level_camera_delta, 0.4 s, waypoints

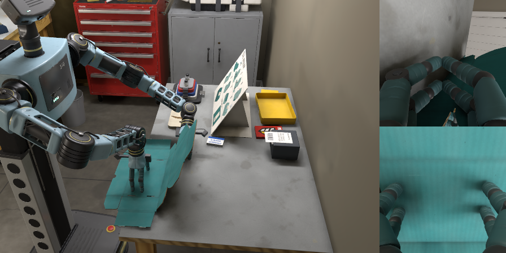R -206 1010 1076, 3 100 0, 9 0 100, 100, tips 19 -58 131, 19 58 131, -19 61 130, -19 -62 130. L -27 981 1179, -7 43 -90, 0 -90 -43, 0, tips 19 5 131, 19 -8 130, -19 -7 130, -19 6 130. Base. Camera 1826, 0 58 82, 100 1 0

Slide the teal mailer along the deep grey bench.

R504506498500500503499t500501500i500500500m500493503r500509503 L500500500501500500500t500497499i500503498m500504499r500497499
